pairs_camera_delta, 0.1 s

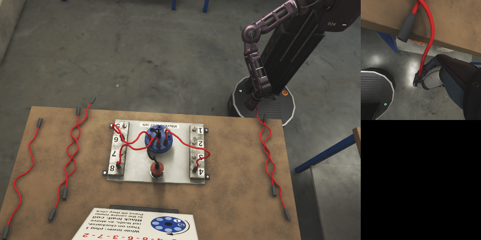R 403 -85 1500, 23 -10 97, -52 83 21, 9, tips 12 27 106, 18 48 107, 6 50 108, -8 34 55, -18 33 50. Base. Camera 2069, 8 -44 -90

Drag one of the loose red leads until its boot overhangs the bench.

position x=+3 y=-19 z=-40 rotation rx=-8.9 ry=+0.2 rz=-1.5 grip=-9 thumb thumb_x=+1 thumb_y=+29 thumb_z=-12 index index_x=-1 index_y=-6 index_z=-2 middle middle_x=-1 middle_y=-15 middle_z=-7 ring ring_x=+0 ring_y=+0 ring_z=+0 little little_x=+0 little_y=+0 little_z=+0 | base forward=+0 left=+0 turn_left=+0.0
